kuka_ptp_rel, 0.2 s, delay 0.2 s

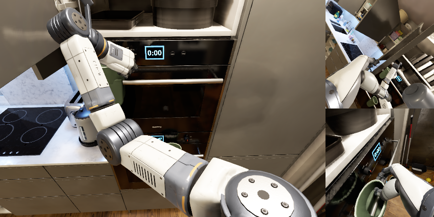R joints 73 -3 7 74 -62 -115 102, 551 -345 1494, 62 -31 -72, -60 -78 -19, 21, tips 15 30 123, 23 65 125, 6 66 125, -10 40 66, -21 39 59. L joints 63 71 24 141 -70 77 -54, 240 118 1677, 21 -97 -11, -98 -21 2, 96, tips 15 12 123, 21 -106 124, 4 -106 125, -13 -107 122, -28 -104 102. Torso joints 901. Camera 99 -64 1707, 54 -59 -60, -74 -68 0

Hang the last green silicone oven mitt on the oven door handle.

R: GRIP(18.2)
R: SET_thumb({thumb_x -0.1, thumb_y 4.1, thumb_z 0.9})
R: SET_index({index_x 0.6, index_y -4.7, index_z -0.5})
R: SET_middle({middle_x 0.0, middle_y -5.6, middle_z -0.3})
L: PTP_REL {A1 0.04, A2 0.06, A3 -0.11, A4 0.01, A5 -0.02, A6 -0.09, A7 0.01}
